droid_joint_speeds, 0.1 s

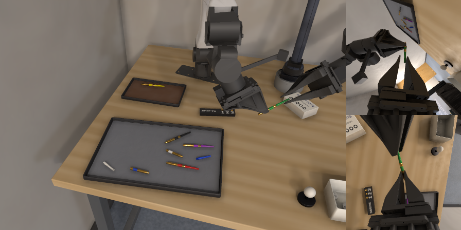R joints 26 7 108 49 62 87, 324 -35 921, 0 53 -85, 84 46 29, 6. L joints 50 -24 150 -16 97 46, 289 9 944, 70 -64 -32, 33 68 -65, 16. Camera 958 11 1398, -69 -33 -64, -43 90 0

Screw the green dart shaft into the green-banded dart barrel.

[0.00, 0.00, 0.00, 0.00, 0.00, 0.00, 0.99, 0.00, 0.00, 0.00, 0.28, 0.20, 1.93, 0.80]
